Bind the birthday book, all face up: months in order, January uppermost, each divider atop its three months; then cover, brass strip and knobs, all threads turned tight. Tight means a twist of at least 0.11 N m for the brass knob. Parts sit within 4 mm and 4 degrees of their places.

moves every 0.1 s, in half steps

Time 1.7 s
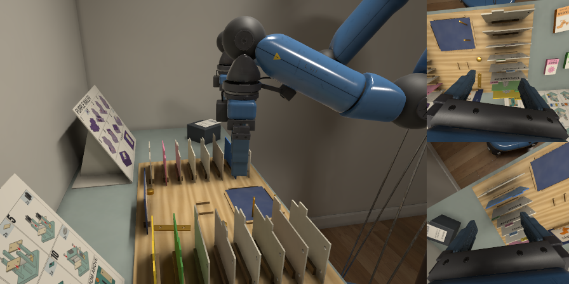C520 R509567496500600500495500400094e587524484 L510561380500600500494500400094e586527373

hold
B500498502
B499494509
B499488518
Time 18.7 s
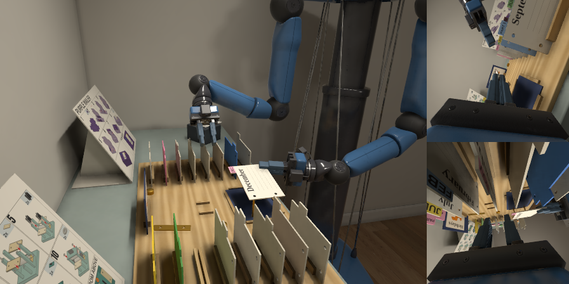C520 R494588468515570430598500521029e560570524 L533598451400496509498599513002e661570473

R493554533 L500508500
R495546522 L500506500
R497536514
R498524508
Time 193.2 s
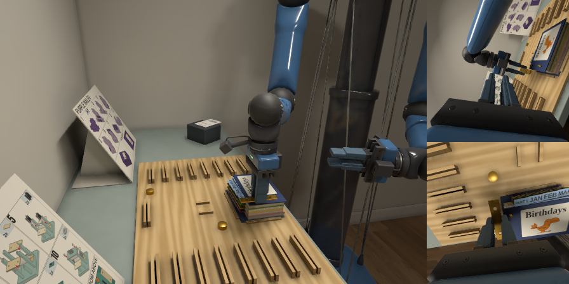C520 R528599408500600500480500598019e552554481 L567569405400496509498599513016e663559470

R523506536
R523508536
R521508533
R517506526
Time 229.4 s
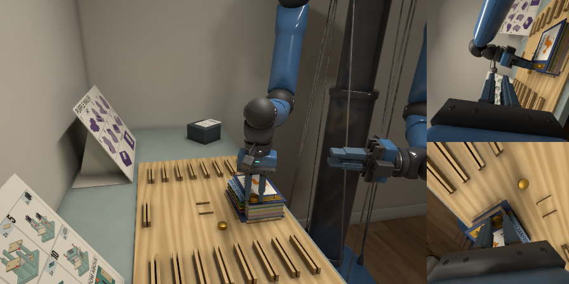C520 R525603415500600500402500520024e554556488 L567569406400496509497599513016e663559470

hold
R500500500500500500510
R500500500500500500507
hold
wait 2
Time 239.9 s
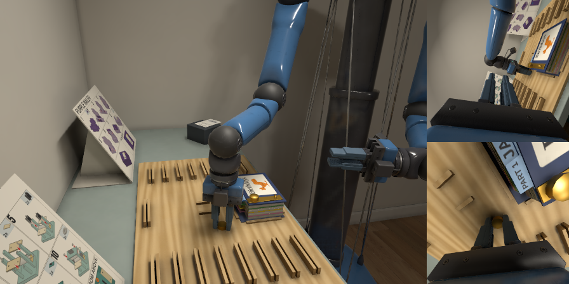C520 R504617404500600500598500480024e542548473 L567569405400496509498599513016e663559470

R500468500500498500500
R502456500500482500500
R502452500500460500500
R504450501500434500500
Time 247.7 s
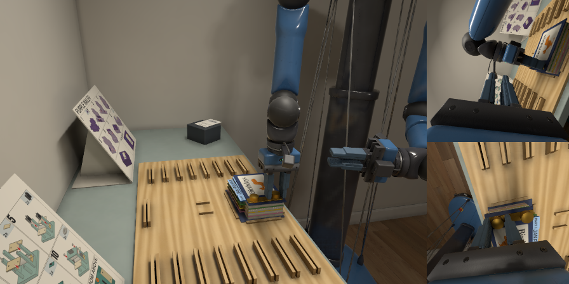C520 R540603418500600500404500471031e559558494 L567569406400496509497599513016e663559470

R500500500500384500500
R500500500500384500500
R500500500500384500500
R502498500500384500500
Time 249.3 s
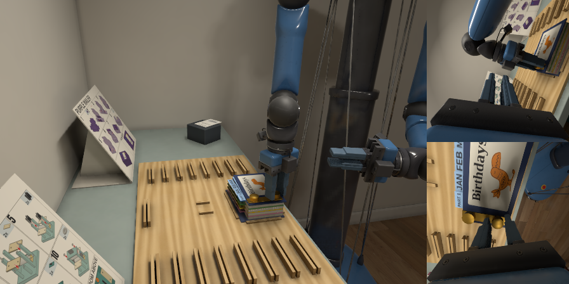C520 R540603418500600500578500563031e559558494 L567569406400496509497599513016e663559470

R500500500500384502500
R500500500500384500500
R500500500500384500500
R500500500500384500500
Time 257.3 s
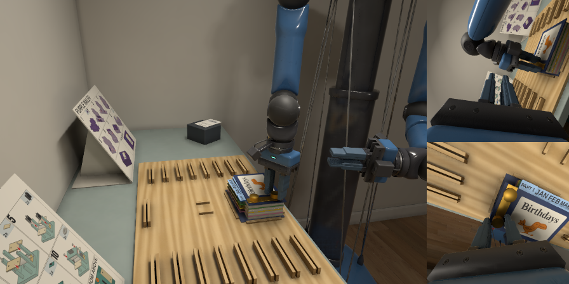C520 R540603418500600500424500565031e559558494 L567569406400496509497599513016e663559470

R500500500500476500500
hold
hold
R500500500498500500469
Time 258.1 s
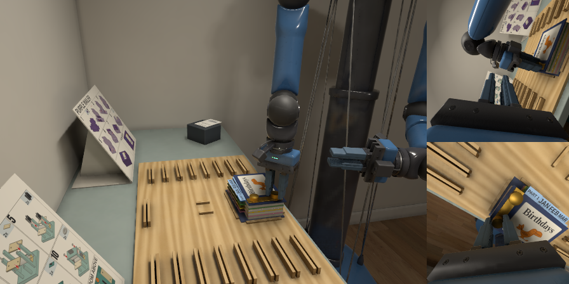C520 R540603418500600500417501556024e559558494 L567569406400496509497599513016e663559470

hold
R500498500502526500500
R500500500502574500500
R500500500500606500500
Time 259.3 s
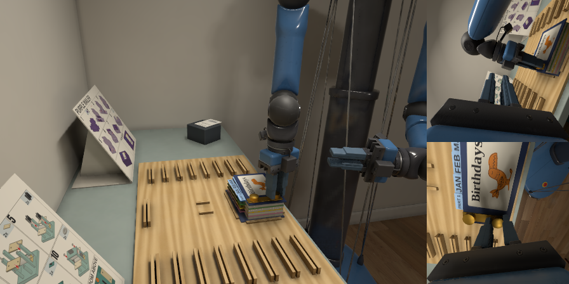C520 R540603418500600500592500540024e559558495 L567569406400496509497599513016e663559470

R500500500500616498500
R500500500500616500500
R500500500500616500500
R500500500500616498500
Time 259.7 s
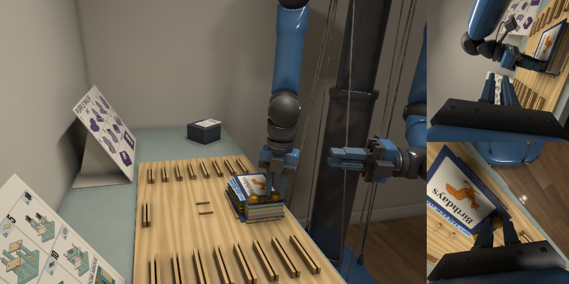C520 R540603418500600500589500454024e559558494 L567569406400496509497599513016e663559470

R500500500500618498500
R500500500500618500500
R500500500500616500500
R500500500500616500500
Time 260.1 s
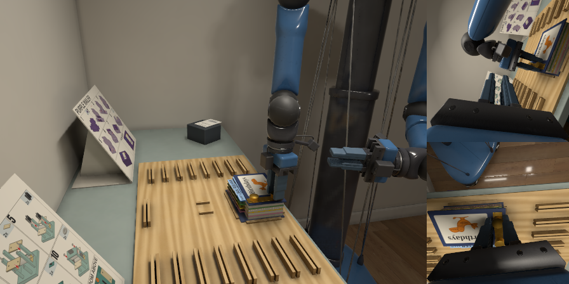C520 R540603418500600500521500402024e559558494 L567569406400496509497599513016e663559470

R500500500500616500500
R500500500500616500500
R500500500500618500500
R500500500500618500500
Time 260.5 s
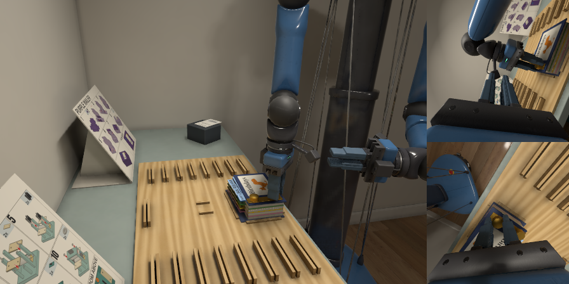C520 R540603418500600500437500422024e559558494 L567569406400496509497599513016e663559470

R500500500500616500500
R500500500500616500500
R500500500500616500500
R500500500500590500500
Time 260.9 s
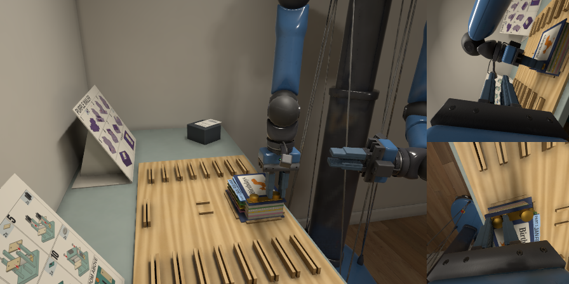C520 R540603418500600500400500496024e559558494 L567569406400496509497599513016e663559470

R500500500500544500500
hold
hold
R500500500500500500510
R500500500500500500507
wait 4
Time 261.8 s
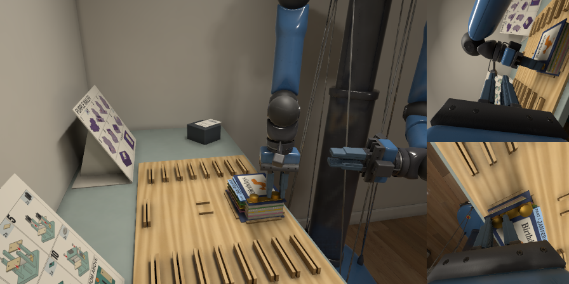C520 R540603418500600500400500507024e559558494 L567569406400496509497599513016e663559470

hold
hold
R500500502500492500500
R500500502500450500500
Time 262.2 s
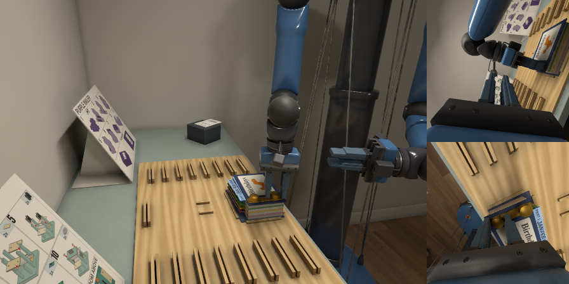C520 R540603418500600500400500505031e559558494 L567569405400496509497599513016e663559470

R500498500500406500500
R500498500500388500500
R502500500498384500500
R502500500498384500500
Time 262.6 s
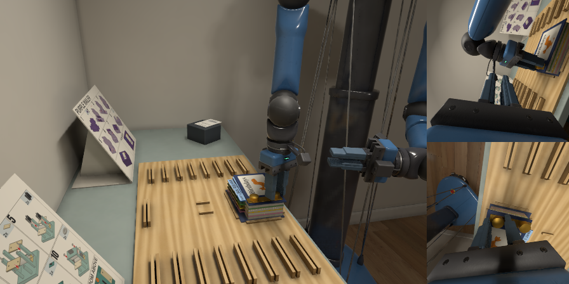C520 R540603418500600500426500433031e559558494 L567569405400496509497599513016e663559470

R500500500500384500500
R500500500500384500500
R500500500500382500500
R500498500500382500500
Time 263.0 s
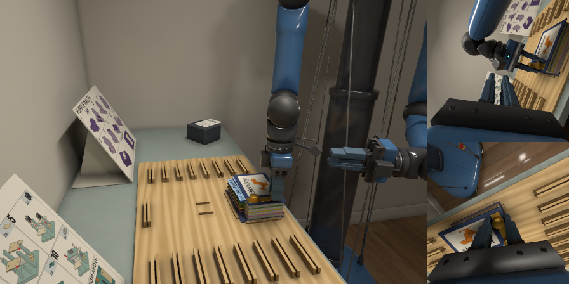C520 R540603418500600500506500400031e559558494 L567569406400496509497599513016e663559470

R500498500500384502500
R500500500500384502500
R500500500500382500500
R500500500500382500500
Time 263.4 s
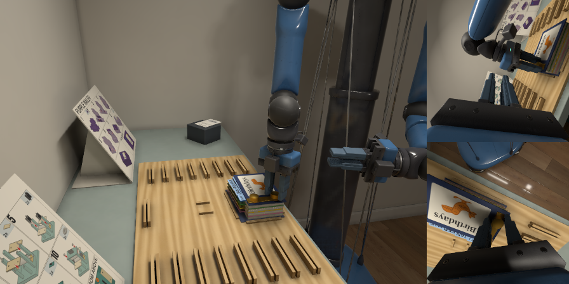C520 R540603418500600500581500441031e559558494 L567569406400496509497599513016e663559470

R500500500500384500500
R500500500500384500500
R500498500500384500500
R500498502500384500500
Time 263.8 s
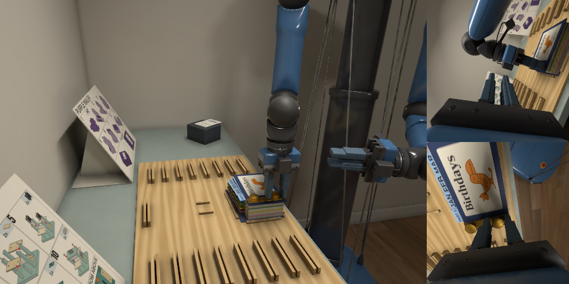C520 R540603418500600500597500526031e559558494 L567569406400496509497599513016e663559470

R500500500500382500500
R500500500500382502500
R500500500500384502500
R500500500500384500500
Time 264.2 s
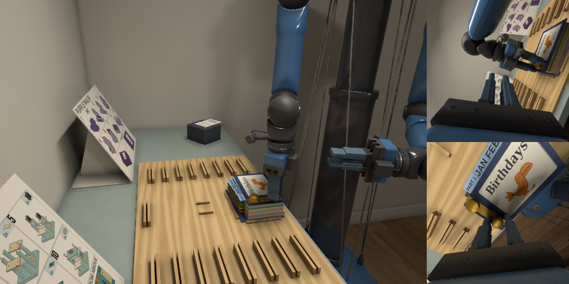C520 R540603418500600500541500591031e559558494 L567569406400496509497599513016e663559470

R500500500500382500500
R500498500500382500500
R500498500500384500500
R500500500500384500500
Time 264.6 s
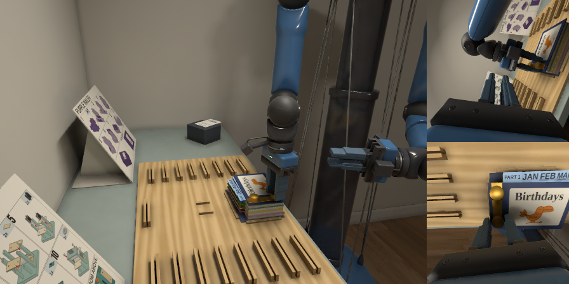C520 R540603418500600500455500589031e559558494 L567569406400496509497599513016e663559470

R500500500500392500500
R500500500500432500500
hold
hold
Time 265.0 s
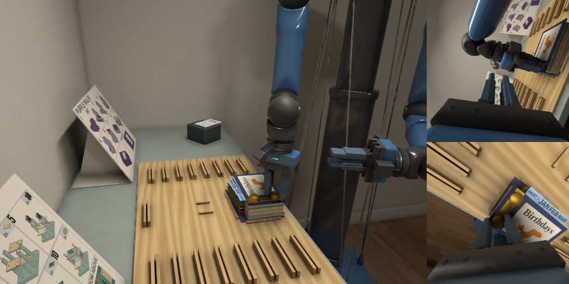C520 R540603418500600500416500555031e559558494 L567569406400496509497599513016e663559470

hold
R502498502500500500469
hold
R500500500
hold
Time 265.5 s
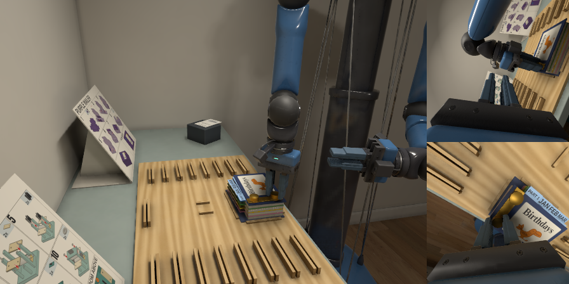C520 R540603418500600500416500555024e559558494 L567569406400496509497599513016e663559470

hold
hold
R500500500498526500500
R500500500498574500500
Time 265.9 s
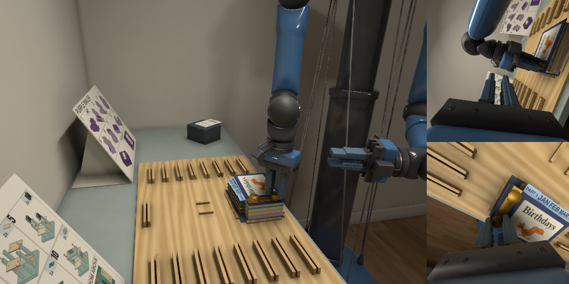C520 R540603418500600500426500567024e559558494 L567569406400496509497599513016e663559470

R500500500500606500500
R500500500500616500500
R500500500500616500500
R498500500500616500500
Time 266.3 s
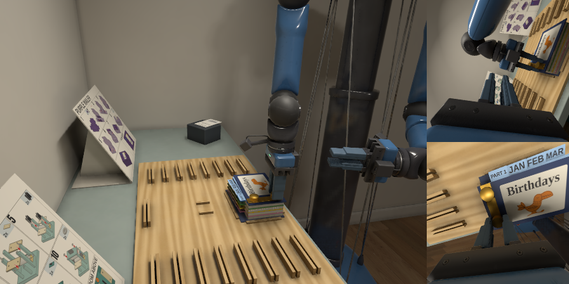C520 R540603418500600500504500600024e559558494 L567569405400496509497599513016e663559470

R498500500500618500500
R500500502500618500500
R500500502500616500500
R500500502500616500500
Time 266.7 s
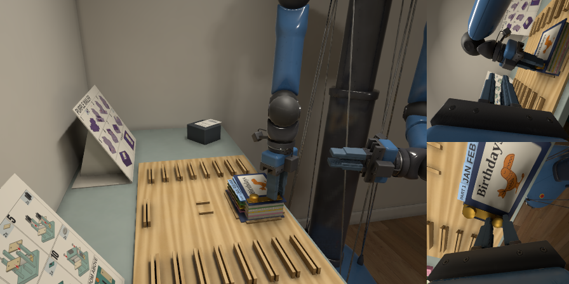C520 R540603418500600500580500560024e559558494 L567569405400496509497599513016e663559470

R500500502500618500500
R500500502500618500500
R500500502500616500500
R500500502500616500500
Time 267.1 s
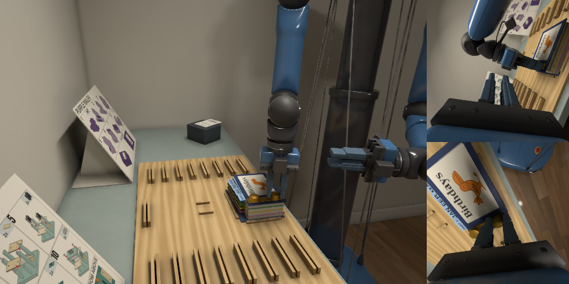C520 R540603417500600500597500476024e559558494 L567569405400496509497599513016e663559470

R502500502500618500500
R502500502500618500500
R502500502500616498500
R502500502500616498500
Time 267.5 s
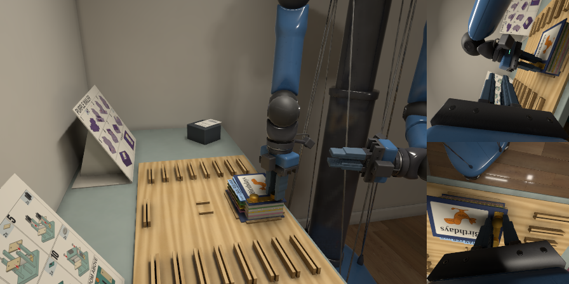C520 R540603418500600500543500409024e559558494 L567569405400496509498599513016e663559470

R502502502500616500500
R502502502500618500500
R502502500500618500500
R502502500500616500500
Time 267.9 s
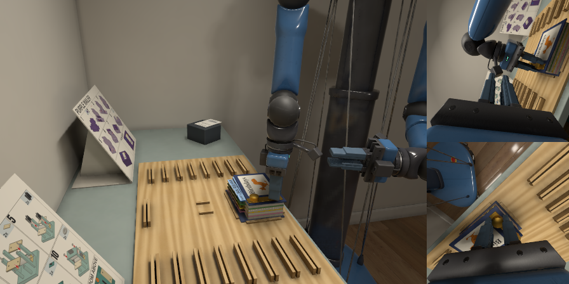C520 R540603418500600500456500410024e559558494 L567569406400496509498599513016e663559470

R502502500500616500500
R502502500500616500500
R502502500500616500500
R500502500498618500500
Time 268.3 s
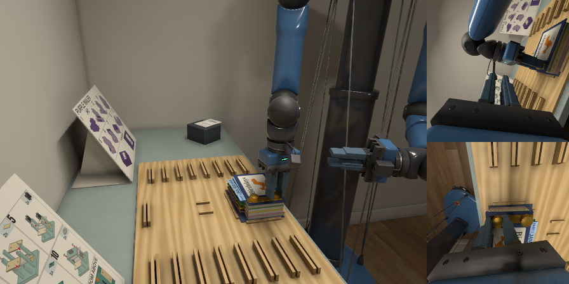C520 R540603418500600500403500477024e559558494 L567569406400496509497599513016e663559470

R500502500500592500500
R500502498500544500500
hold
hold
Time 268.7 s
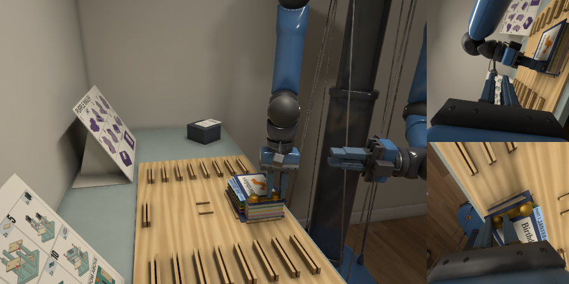C520 R540603418500600500400500508024e559558494 L567569406400496509497599513016e663559470

R500500500500498500510
R500500500500498500507
hold
hold
hold
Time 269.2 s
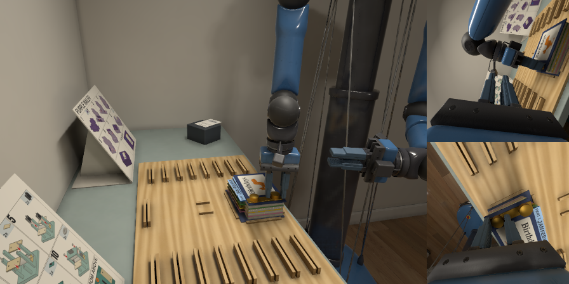C520 R540603418500600500400500507031e559558494 L567569406400496509497599513016e663559470

hold
R500500498500494500500
R500500498500456500500
R500500500500416500500
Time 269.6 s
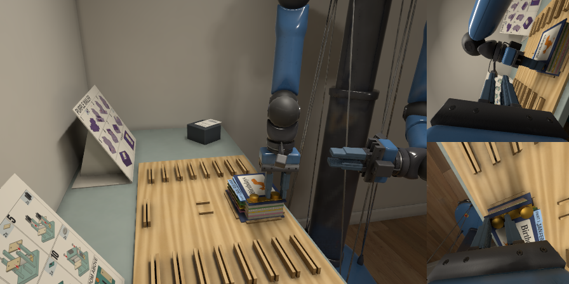C520 R540603418500600500400500493031e559558494 L567569405400496509497599513016e663559470

R500500502500400500500
R500500500500398500500
R500500500500398500500
R500498500500396500500
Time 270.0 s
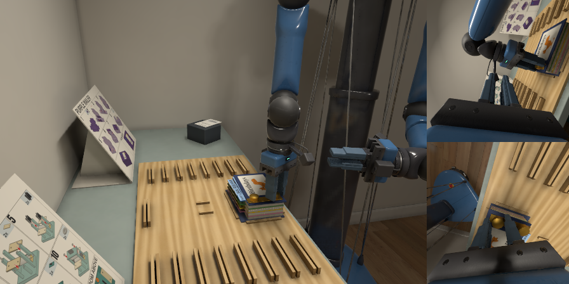C520 R540603418500600500433500426031e559558494 L567569406400496509497599513016e663559470

R500498500500396500500
R500500500500396500500
R500500500500396500500
R500500500500396500500
